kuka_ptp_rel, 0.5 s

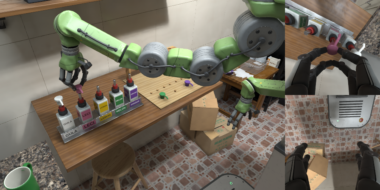R joints -3 -52 49 73 156 83 69, 251 -187 713, 0 0 -100, 0 100 0, 126, tips 18 -74 147, 18 74 147, -18 74 147, -18 -74 147. L joints 46 47 35 36 131 137 21, 524 641 1134, 16 9 -98, -46 89 1, 23, tips 18 19 145, 18 -20 146, -18 -5 140, -18 4 140. Torso joints 791. Base. Camera -244 773 1584, 70 -41 -58, -53 -85 -3

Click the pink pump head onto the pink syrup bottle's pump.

R: PTP_REL {A1 -0.05, A2 0.00, A3 0.00, A4 0.00, A5 -0.02, A6 0.01, A7 0.05}
L: PTP_REL {A1 0.06, A2 -1.05, A3 -0.75, A4 1.08, A5 0.92, A6 -1.29, A7 0.82}
L: GRIP(7.8)
